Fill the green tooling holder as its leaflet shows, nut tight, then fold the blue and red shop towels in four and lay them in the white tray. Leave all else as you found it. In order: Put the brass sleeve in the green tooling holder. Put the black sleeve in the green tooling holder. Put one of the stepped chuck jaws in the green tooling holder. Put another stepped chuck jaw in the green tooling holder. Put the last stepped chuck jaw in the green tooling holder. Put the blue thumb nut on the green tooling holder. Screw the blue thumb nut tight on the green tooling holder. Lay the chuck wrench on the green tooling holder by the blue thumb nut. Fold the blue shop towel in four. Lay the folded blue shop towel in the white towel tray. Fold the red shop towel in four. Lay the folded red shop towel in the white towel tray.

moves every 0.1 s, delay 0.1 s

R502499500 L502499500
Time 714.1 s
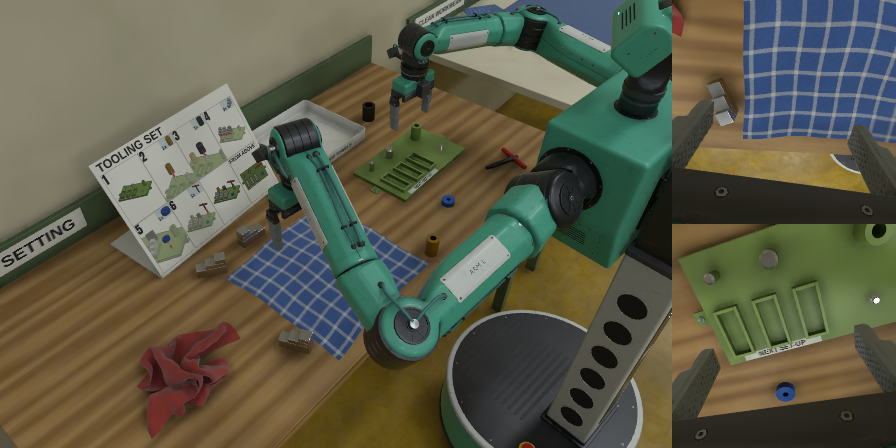C544 R554714574500600500574500567110e635672617 L488702455501600499574500567110e531686383

B500504503
B499515509
B497529518
B495541526
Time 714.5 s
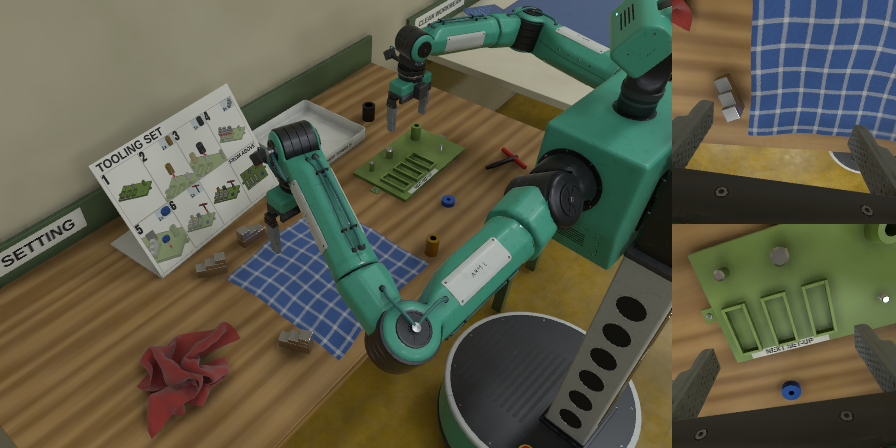C544 R550714570500600500573500569110e632672614 L487702450500600499573501569110e530686379

R498499495 B494550531
B494554533
B494553533
B495548531
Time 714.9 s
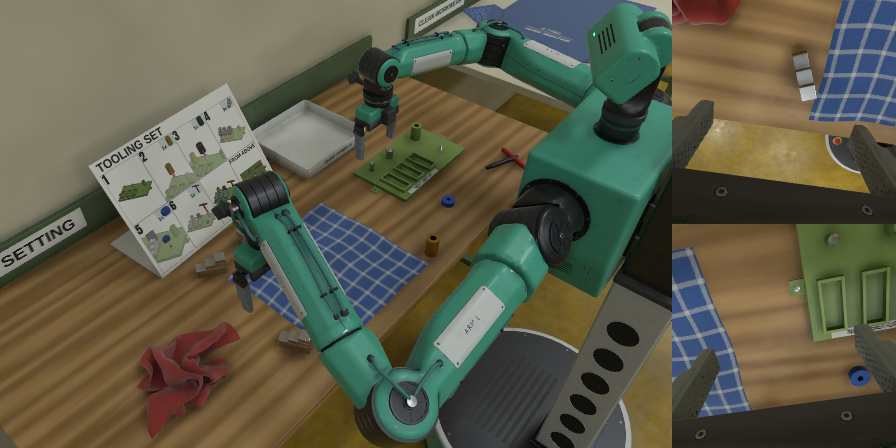C544 R527714540501600500566499575110e606672595 L475703414501600500566500575110e527687351

B496540525
B497528518
B499514510
hold
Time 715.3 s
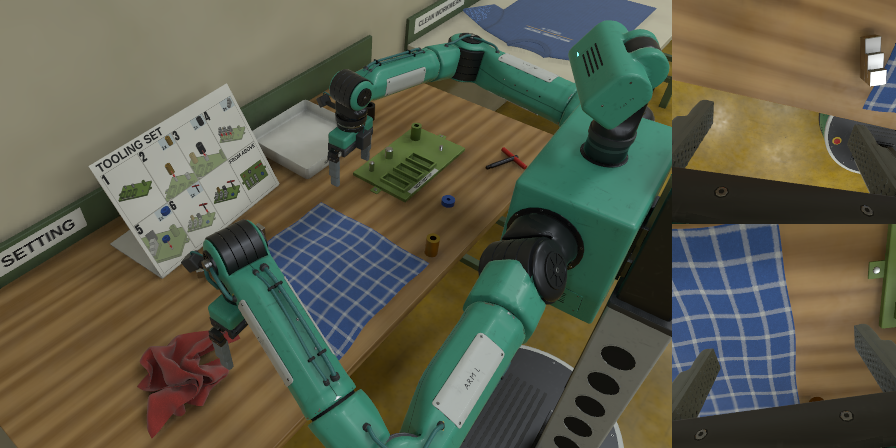C544 R513714519501600501560499580110e587672577 L470703390501600500560499580110e525686328

hold
hold
hold
hold
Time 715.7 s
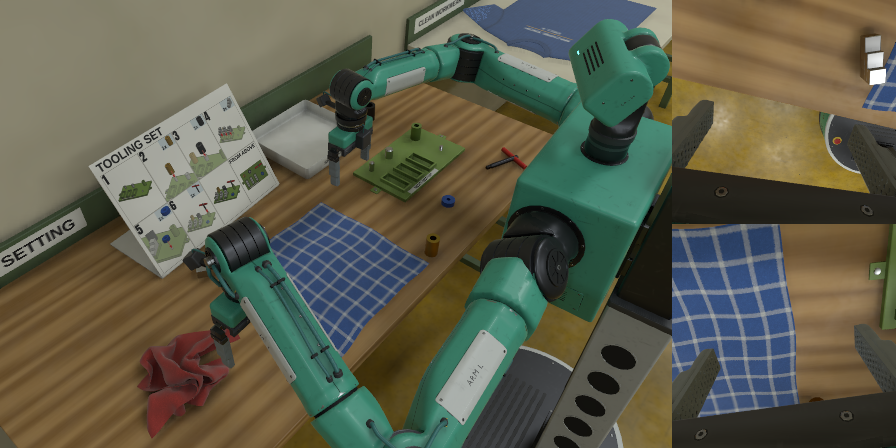C544 R513714520500600500560500580110e585672576 L470702390501600500560500580110e526686327

hold
hold
hold
L501498500
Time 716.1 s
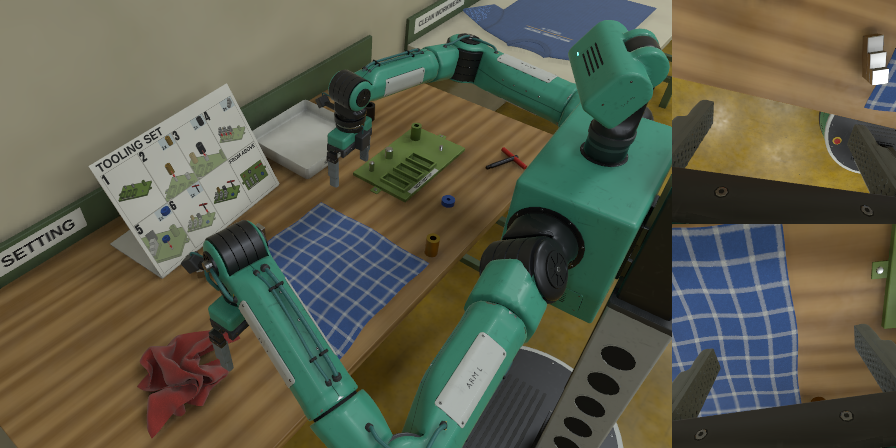C544 R513714520500600500560500580110e585672576 L470702390501600500560500580110e526686327

L501499500
R503500507
R505502517500500500496 L502499500
R507504531
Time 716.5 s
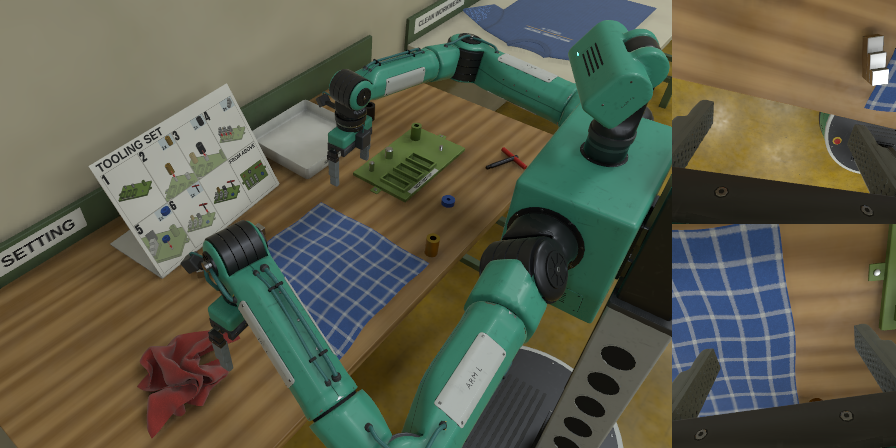C544 R514715523500600500560499580107e587673578 L470703390501600500560500580110e526686327

R509506544500501500496
R510508551
R511508553500501500497e527505522
R511508553e527502520
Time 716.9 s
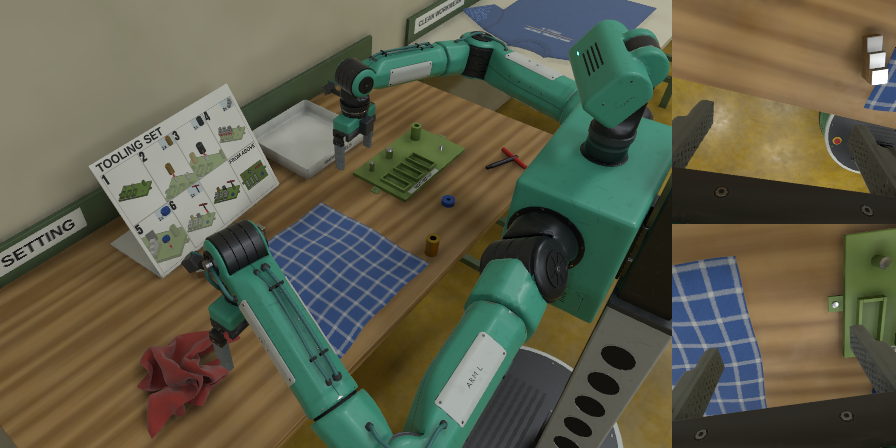C544 R517718541501600500561500579100e595675586 L470702390501600500560500580110e526686327

R511508553
R511508554500501500500
R511508554500501501495
R511508554501501501500
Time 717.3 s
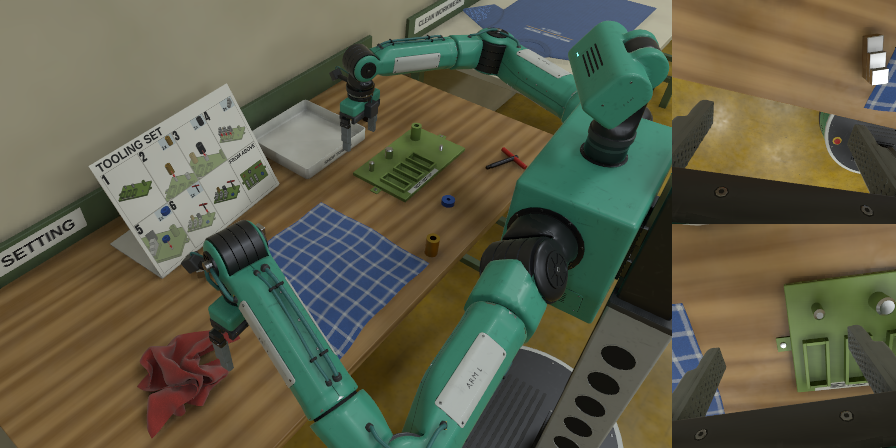C544 R522723568500600499562500578095e610678596 L470702390501600500560500580110e526687327

R511508554501501500497
R511508553e518502508
R511508553500501500497e515500507
R511508553
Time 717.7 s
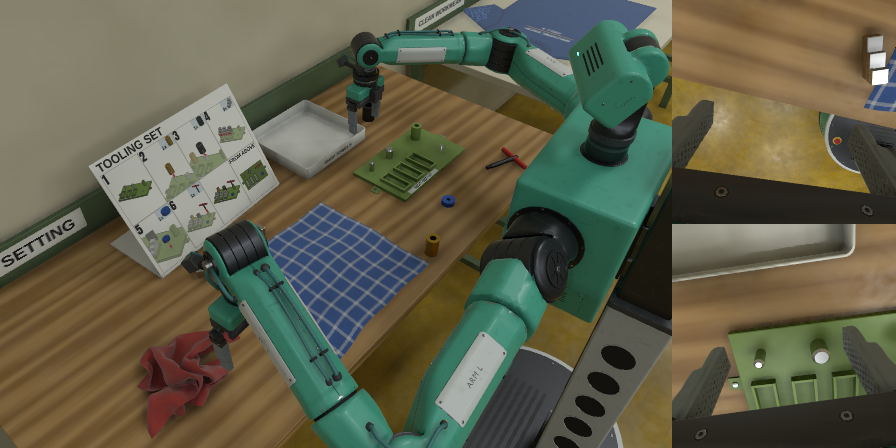C544 R526726592500600500563500578089e618679600 L470702390501600500560500580110e526686327

R511509553501501500497
R511508554
R511508553500500500497
R510508552500501501500
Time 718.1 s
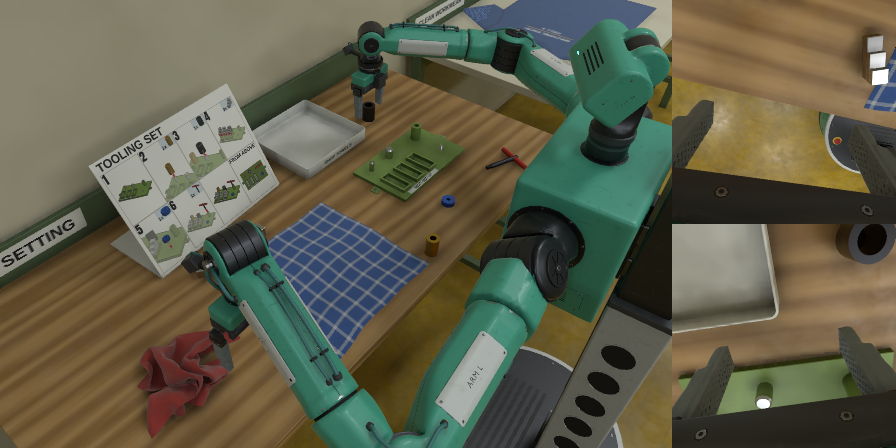C544 R530731616501600500563500577083e622681602 L470702390501600500560500580110e526686327

R510508552e497500499
R509506543
R506503530
R504502515501500500500
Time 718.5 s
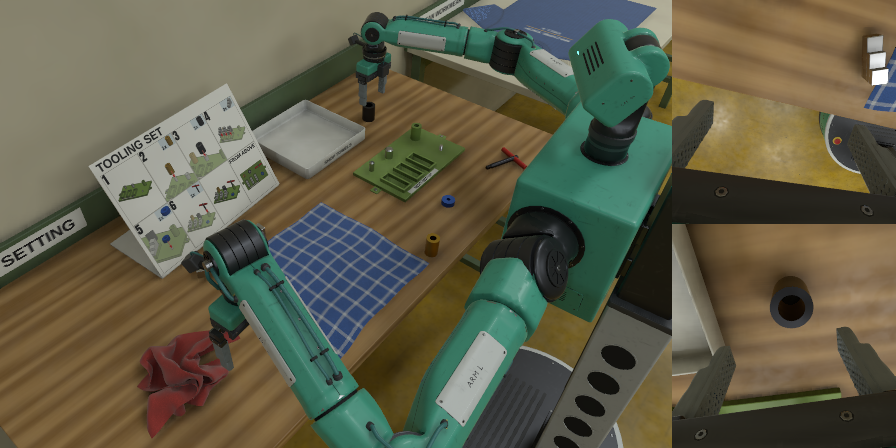C544 R534734635500600499564501577083e621681601 L470702390501600500560500580110e526687327

R502500505
hold
hold
hold
hold
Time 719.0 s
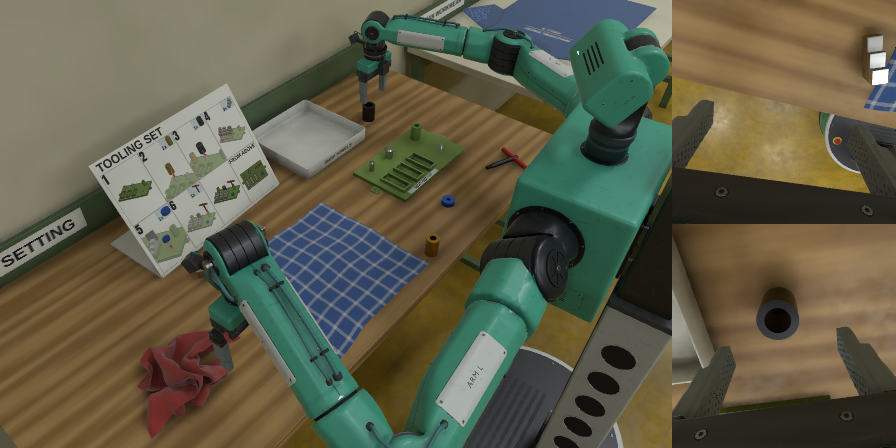C544 R534734636500600500564500577083e621681601 L470702390501600500560500580110e526687327

hold
R502499499
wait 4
L502500500
L502501501501499500500
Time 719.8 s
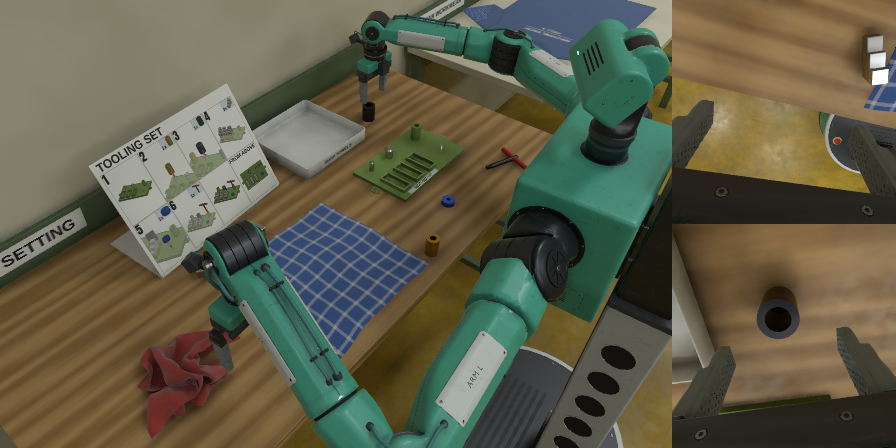C544 R534734636500600500564500577083e621681601 L470703390501600500560500580110e526687327

L502502501
L503504501501498499500
L504506502502497499500
L504507503503497499500e501509500
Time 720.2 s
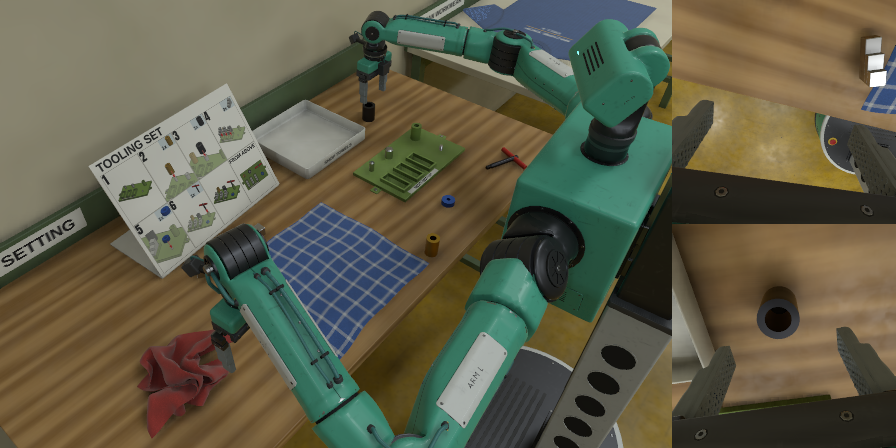C544 R534734636500600500564500577083e621681601 L471705391502600502558497582110e527688326

L504508504503497499500e500510501
L504509505503497499500e501511501
L505511507504497499500e501510501
L505512509505496498500e501512501
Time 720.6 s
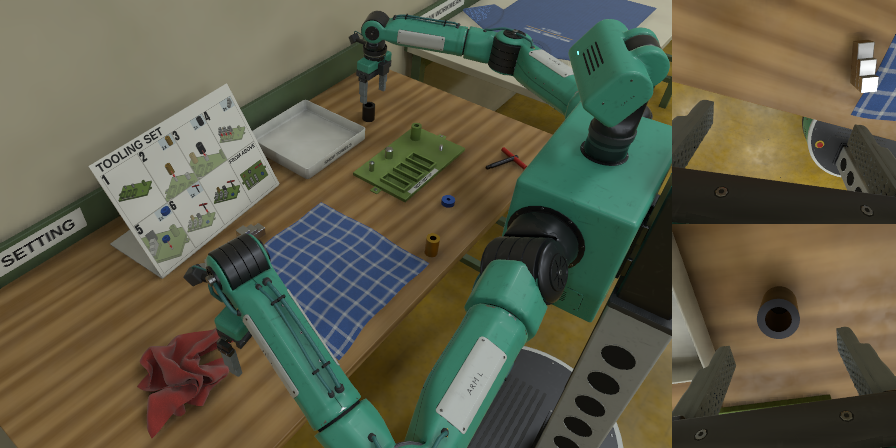C544 R534734636500600500564500577083e621681601 L472709393503600506554493584110e527692327

L506514510505496497500e500514503
L506513513505497498500e500513503
L508515516505497498500e499516505
L508515520506496497500e498518506
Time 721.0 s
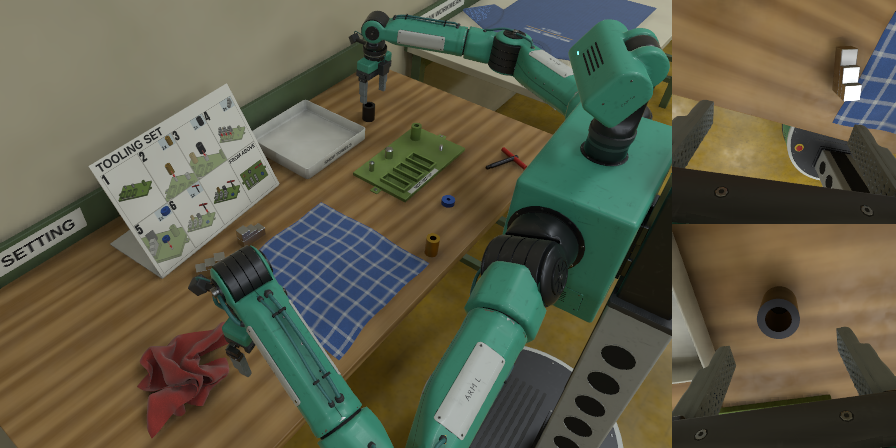C544 R534734636500600500564500577083e621681601 L475716399507599515548484586110e528701328

L508515523507497496500e497519508
L509515526507498496500e496519509
L510514530507498496500e494521512
L512513534508498496500e492522516
